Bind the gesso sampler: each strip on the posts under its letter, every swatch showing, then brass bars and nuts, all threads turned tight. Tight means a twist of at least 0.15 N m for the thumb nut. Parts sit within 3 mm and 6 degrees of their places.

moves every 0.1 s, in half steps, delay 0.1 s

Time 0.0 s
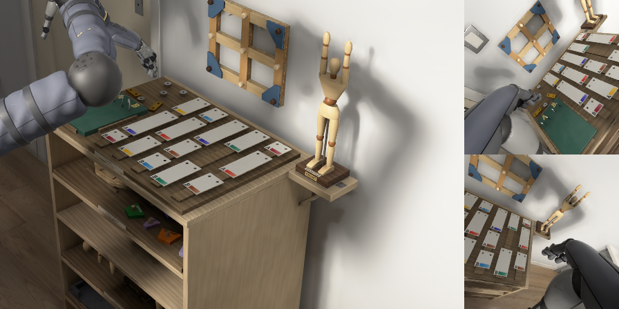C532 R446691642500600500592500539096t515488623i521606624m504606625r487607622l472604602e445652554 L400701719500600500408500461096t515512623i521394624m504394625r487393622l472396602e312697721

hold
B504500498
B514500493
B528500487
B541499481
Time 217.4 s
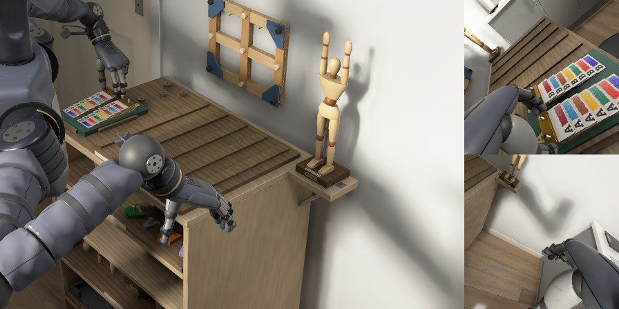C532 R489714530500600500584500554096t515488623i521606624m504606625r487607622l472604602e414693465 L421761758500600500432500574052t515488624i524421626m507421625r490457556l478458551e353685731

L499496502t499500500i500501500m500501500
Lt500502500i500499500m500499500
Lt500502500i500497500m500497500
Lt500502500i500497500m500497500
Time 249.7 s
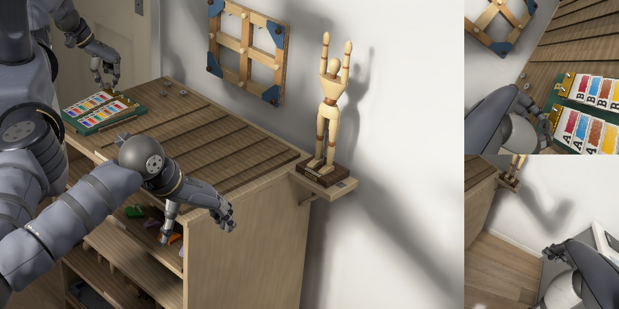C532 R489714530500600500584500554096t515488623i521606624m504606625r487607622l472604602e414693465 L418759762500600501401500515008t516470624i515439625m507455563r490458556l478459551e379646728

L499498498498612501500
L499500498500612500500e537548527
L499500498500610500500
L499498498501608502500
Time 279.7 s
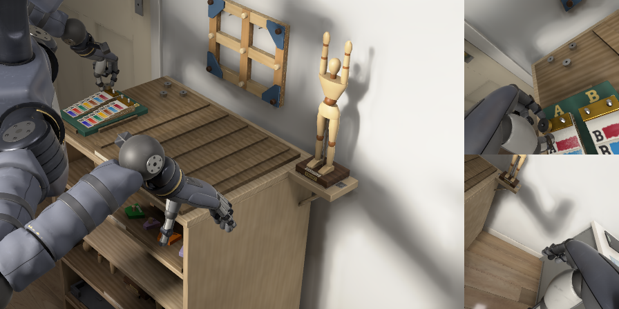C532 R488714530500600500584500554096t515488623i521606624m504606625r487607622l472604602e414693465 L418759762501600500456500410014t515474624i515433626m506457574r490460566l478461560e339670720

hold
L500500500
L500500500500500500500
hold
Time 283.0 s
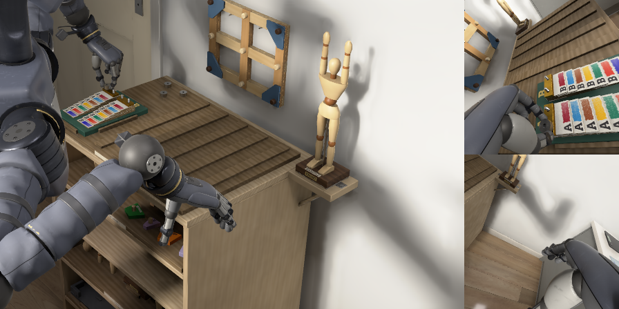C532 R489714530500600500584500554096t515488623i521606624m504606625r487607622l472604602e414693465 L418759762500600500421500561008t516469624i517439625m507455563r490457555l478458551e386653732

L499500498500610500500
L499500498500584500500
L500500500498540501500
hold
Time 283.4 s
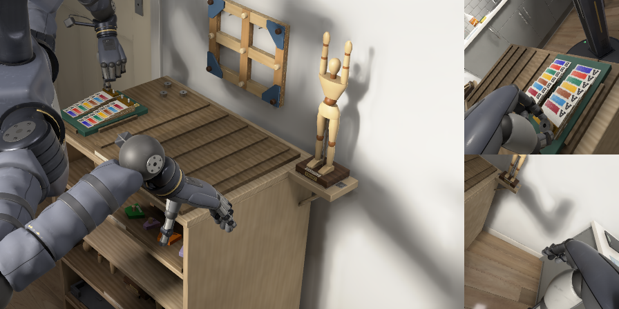C532 R489714530500600500584500554096t515488623i521606624m504606625r487607622l472604602e414693465 L418759761500600500478500597008t516469624i517439625m507455563r490457555l478458551e391659735

hold
hold
Lt501489497i501510497
L500500500502492499500t500501500i500501500
L500500500502454499500t500502500i500499500
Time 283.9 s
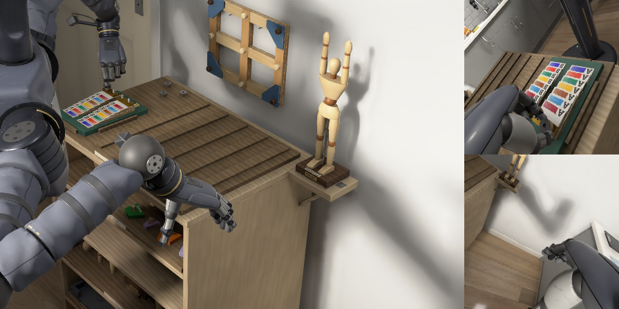C532 R489714530500600500584500554096t515488623i521606624m504606625r487607622l472604602e414693465 L418759761500600500477500597009t516470624i516438626m507455563r490457555l478458551e391659735

L500500500500412500500t500503500i500498500
L500500500500392500500t500503500i500496500e470460482
L498500501500390500500
L499500502500390500500i500497500
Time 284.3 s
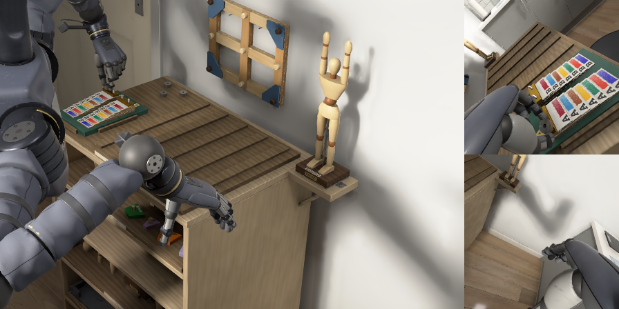C532 R489714530500600500584500554096t515488623i521606624m504606625r487607622l472604602e414693465 L418759762500600500423500564014t516474625i517435626m507455563r490457555l478458551e385651731

L501500502499390498500i500498500
L501500502502390499500m500500501e454460470
L499500502502396499500m500501503r500502502l500501502
L496498501500428500500i499500500m500501505r500502504l501502503
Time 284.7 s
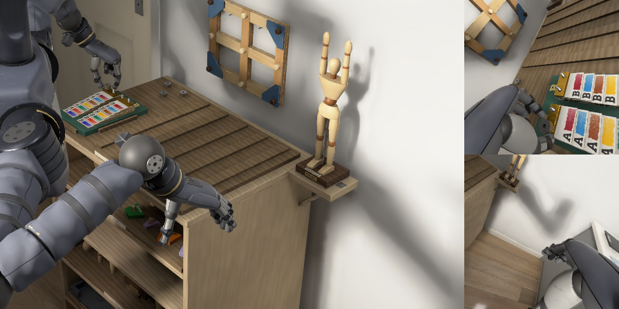C532 R489714530500600500584500554096t515488623i521606624m504606625r487607622l472604602e414693465 L418759762500600500401500487015t516474625i517433626m507455563r490457556l478458551e374644725

L498498499501464502500m500501507r500503505l501502505
L501500502502480501500m500500506r500501506l500500503
L502502501500482500500m499500505l500500503e474506495
L501500502500482500500r500500504
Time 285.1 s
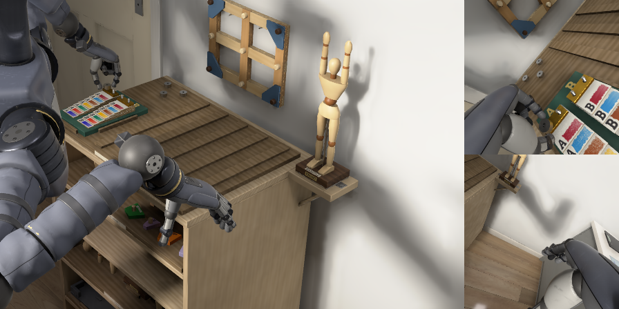C532 R489714530500600500584500554096t515488623i521606624m504606625r487607622l472604602e414693465 L418759762500600500409500458015t516474625i516433626m507456571r490460562l478460556e366644723

L500498500500482500500t499500500m500500502r500500502l500500502
L498498499500482500500m500500502r500500502
L499500498500482500500i499500500l500500501e415558487
L502502499500482500500
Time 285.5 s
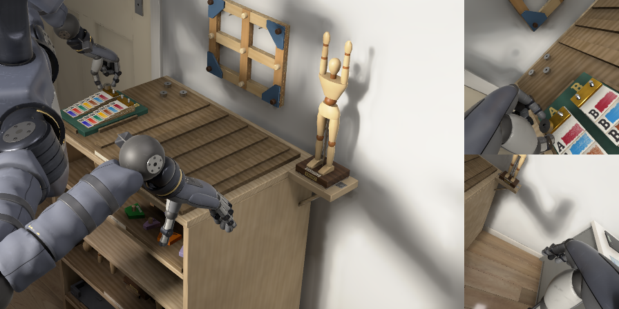C532 R489714530500600500584500554096t515488623i521606624m504606625r487607622l472604602e414693465 L417759762500600500416500446015t515474625i516433626m506457574r490460565l478460558e351652721

L502500501500482500500
L502500499500482500500l501501501
L500498500501474502500e469536493
L498500501501450502500
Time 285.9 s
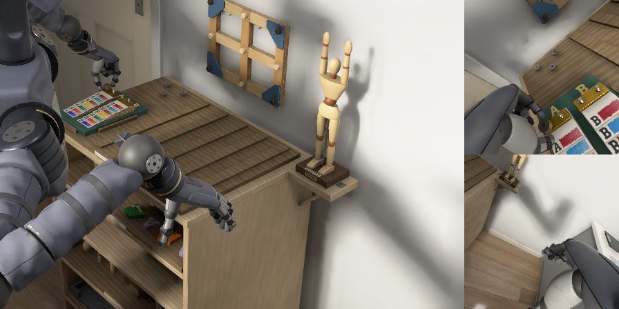C532 R489714530500600500584500554096t515488623i521606624m504606625r487607622l472604602e414693465 L418759762500600499425500434015t515474625i515432626m506457574r490460566l478460559e342662719

L498500501500428500500
L501498502502438499500
L501498502502470499500
hold
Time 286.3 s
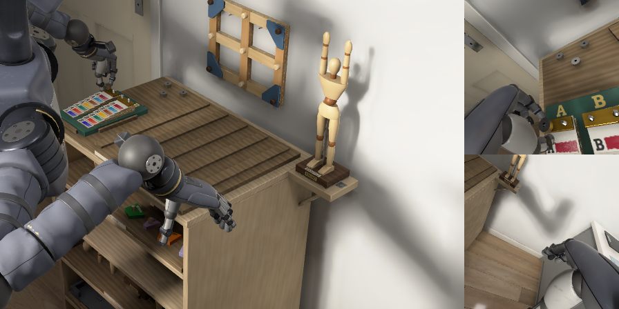C532 R489714530500600500584500554096t515488623i521606624m504606625r487607622l472604602e414693465 L418759762500600500458500409015t515474625i515432626m506457574r490460566l479461559e339672720

hold
hold
hold
Lt500495500i500506500
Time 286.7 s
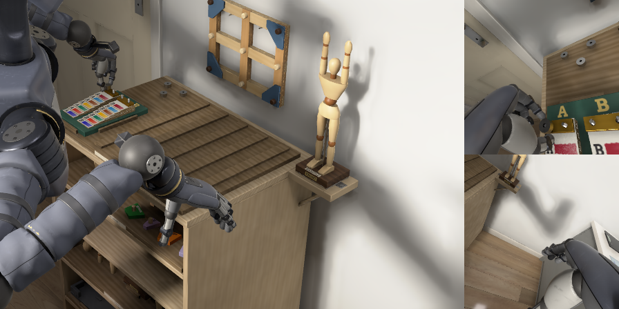C532 R489714530500600500584500554096t515488623i521606624m504606625r487607622l472604602e414693465 L418759762500600500459500409015t515474625i515432626m506457574r490460566l479461559e339672720

Lt500494500
Lt500497500i500503500
L500500500t501494498i501506498m500500499
L500500500500502500500t501490497i502511496m500500497r500500497l500500497
L500500500500508500500t501487496i502514495
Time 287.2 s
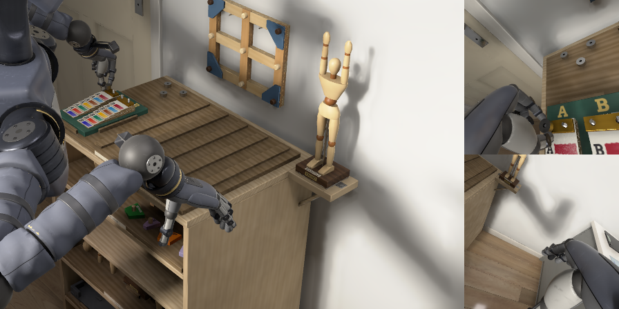C532 R489714530500600500584500554096t515488623i521606624m504606625r487607622l472604602e414693465 L418759762500600500459500409009t515470624i515437626m506456574r490460566l479461559e339671720

L500500500500536500500t501486496m500500497r500500497l501500497
L501500498499568502500i502513496m500500497r500500497l501499498
L501500498500566500500m500500497l501499498
L502500499501540498500m500500497r500500497l500500498
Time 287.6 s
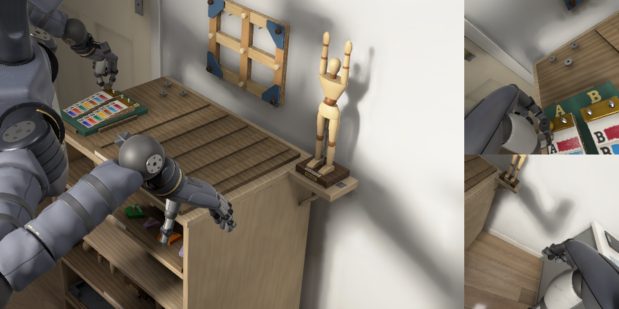C532 R489714530500600500584500554096t515488623i521606624m504606625r487607622l472604602e414693465 L418759762499600500431499427007t516469624i515438625m506456570r490460562l479460555e342663719

L502498499499522498500m500500497r500500497l500500498e522470504
L502498499500518500500
L499500498500518500500m500500497r500499498l500499498
L500500500500516500500
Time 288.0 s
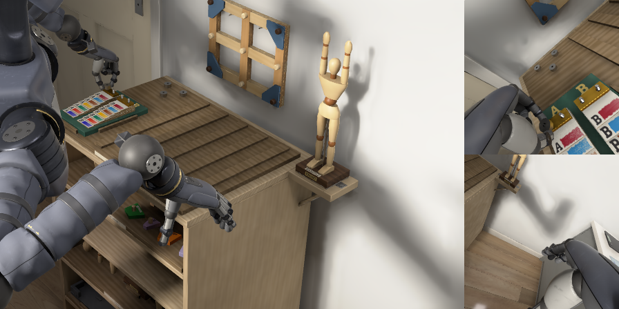C532 R489714530500600500584500554096t515488623i521606624m504606625r487607622l472604602e414693465 L418759762500600500419500441007t516469624i515438625m506456566r490460559l479460553e348656721

L501498502500516500500t499487496m500500497r500499498l500499498
L500498500500516500500e600436514
L502500499500516500500
L502500499500518500500t497487496m500499499r499498499
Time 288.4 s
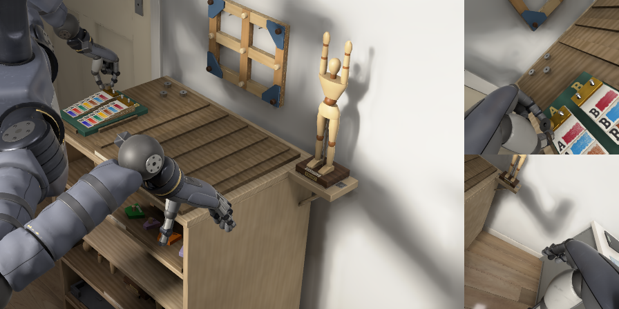C532 R489714530500600500584500554096t515488623i521606624m504606625r487607622l472604602e414693465 L418759762500600500412500453007t517469624i515438625m506456563r490459556l478459551e365644723

L501500498500518500500
L501500498500518500500
L502498501500542500500
L502498501500578500500
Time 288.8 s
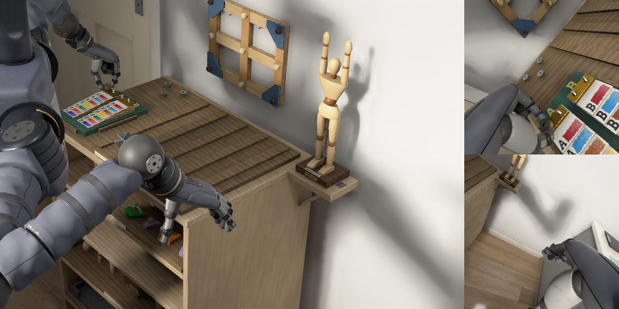C532 R489714530500600500584500554096t515488623i521606624m504606625r487607622l472604602e414693465 L418759762500600501406500466008t517469624i515438625m506455562r490457556l478459551e375642725

L502500499498598501500
L499500498498602501500
L499500498500602500500
L499500498500604500500
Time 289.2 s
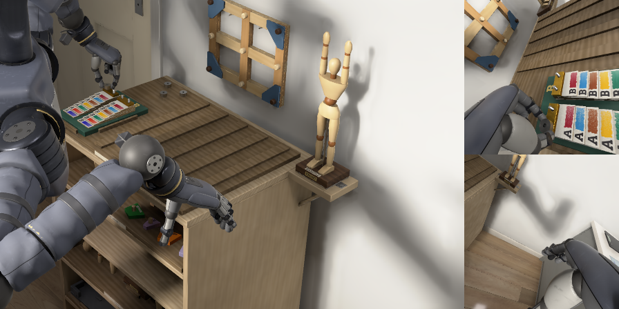C532 R489714530500600500584500554096t515488623i521606624m504606625r487607622l472604602e414693465 L418759762500600500407500536008t518470624i515438625m506455562r490457556l478459551e385649730

L499500498498604501500t495486496
L499500498498600501500
L498500499500570500500
L502500501500530500500t493487496i503514496
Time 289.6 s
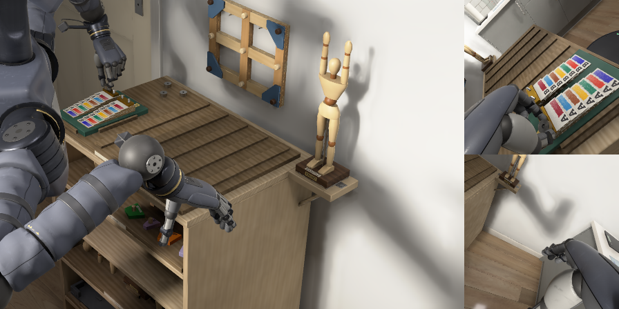C532 R489714530500600500584500554096t515488623i521606624m504606625r487607622l472604602e414693465 L417759761500600500459500591006t519468624i515438625m506455562r490457556l478459551e390657734

hold
Lt491489496i502514495
Lt493491497i501512496
Lt497496499i501505499
Lt501500500i501500500
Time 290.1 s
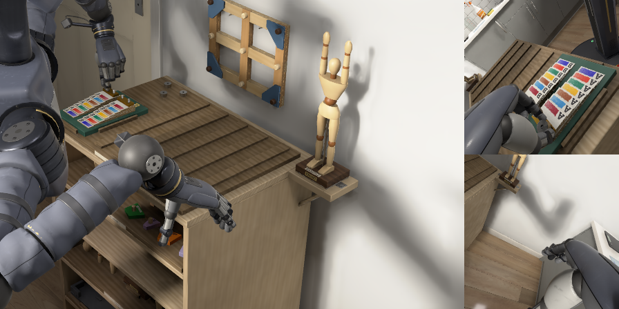C532 R489714530500600500584500554096t515488623i521606624m504606625r487607622l472604602e414693465 L417759761499600499462500592007t519468624i515438625m506455562r490457556l478459551e390658734

Lt500501500i500498500
Lt499503500i500497500
Lt498504500i500496500
Lt497506500i500494500m500501504r500502502l500501502
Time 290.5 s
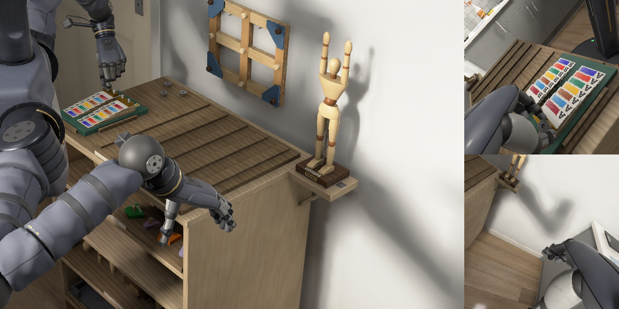C532 R489714530500600500584500554096t515488623i521606624m504606625r487607622l472604602e414693465 L418759761500600500462500592011t520471624i516435626m506455562r490457556l478459551e391658734

Lt496504500m500502507r500502506l501502505
Li499497500m500501508r500500505l500501504
Li499500500m500500506r500500503
Lt499500500m500500504r500500502l500500502
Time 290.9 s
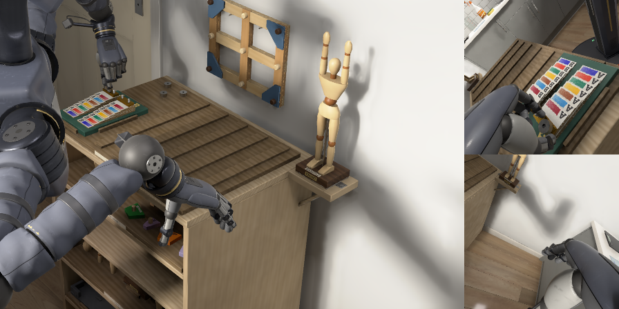C532 R489714530500600500584500554096t515488623i521606624m504606625r487607622l472604602e414693465 L418759761500600500461500592017t516476624i515430626m506457570r490459561l478460555e391658734

L500498500t499500500r500500502
L500496500m500500502r500500502
Lr500500502l501500502
Lr500500502
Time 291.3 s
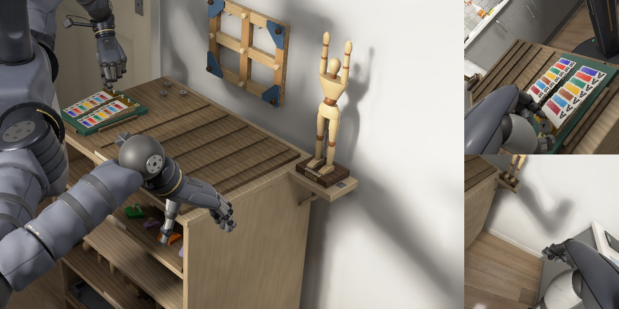C532 R489714530500600500584500554096t515488623i521606624m504606625r487607622l472604602e414693465 L418759761500600500461500592017t515476624i515430626m507457574r490459564l478460558e390657734

Lr500500502
Ll500500501
Lt500501500i500499500r500501501
L500498500t500502500l500501501
L500492500i500499500e507492496
L500486500
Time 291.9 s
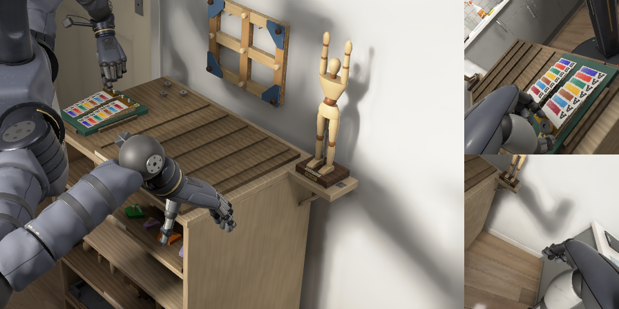C532 R489714530500600500584500554096t515488623i521606624m504606625r487607622l472604602e414693465 L418758761500600500461500592019t515477624i515429626m507457574r490460566l478461559e391657734

L500484500
L502480499500498500500
L504476501500494500500
L514478504500482500500
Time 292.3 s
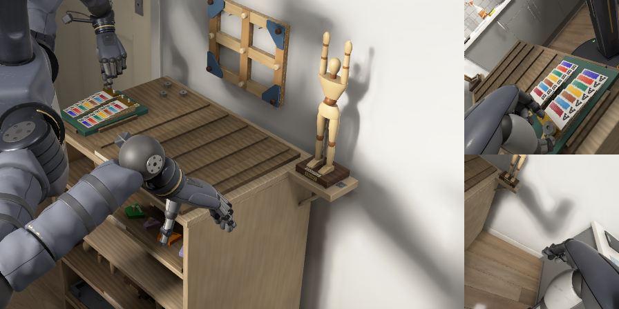C532 R489714530500600500584500554096t515488623i521606624m504606625r487607622l472604602e414693465 L419754762500600500459500591020t515478624i515429626m507457574r490460566l478461560e391654733

L523484508500468500500
L530490510500458500500
L534494511500450500500
L536498510502444499500
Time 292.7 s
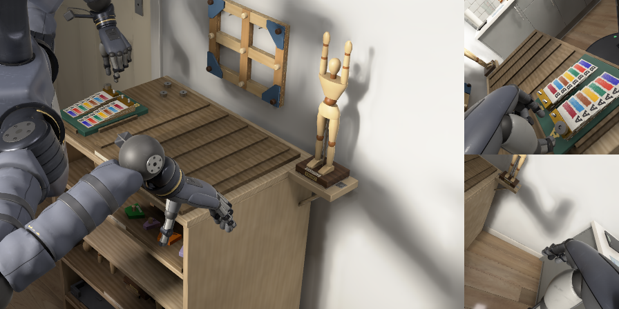C532 R489714530500600500584500554096t515488623i521606624m504606625r487607622l472604602e414693465 L424751763500600500438500579020t515478624i515429626m507457574r490460566l478461560e391651731

L536502510502440499500
L534504511500436500500e501480489
L534504511500432500500e501478489
L534504511502430499500e496476487
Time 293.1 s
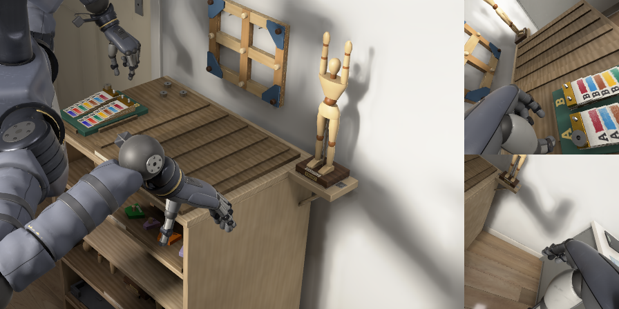C532 R489714530500600500584500554096t515488623i521606624m504606625r487607622l472604602e414693465 L432752766499600500409500542020t515478624i515429626m507457574r490460566l478461560e390647729

L536504510501428498500e492478488
L534506511502424499500
L534506511500422500500
L534506511500424500500
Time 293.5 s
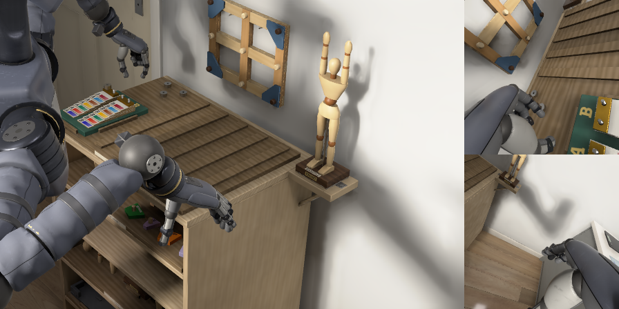C532 R489714530500600500584500554096t515488623i521606624m504606625r487607622l472604602e414693465 L439753768500600500401500486020t515478624i515429626m507457574r490460566l478461560e389643727

L535506513502424499500
L534508511502424499500
L534510509501426502500e431574529
L534510511501430502500e465580531
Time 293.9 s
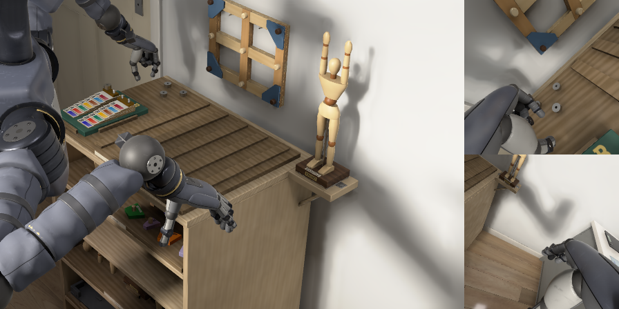C532 R489714530500600500584500554096t515488623i521606624m504606625r487607622l472604602e414693465 L448755770500600499429499429020t515478624i515429626m507457574r490460566l478461560e377652731

L535512513502432501500
L534514511502436501500
L528518511502442501500
L522520510502448501500
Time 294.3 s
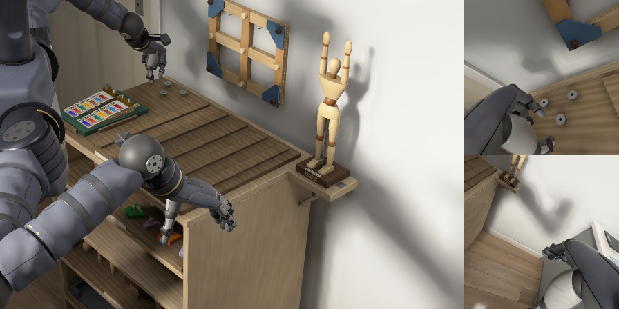C532 R489714530500600500584500554096t515488623i521606624m504606625r487607622l472604602e414693465 L455757772500600499465499406020t515478624i515429626m507457574r490460566l478461560e377672737

L513524509502452499500
L506522505500458500500
L505518503501468502500
L504516501501482502500
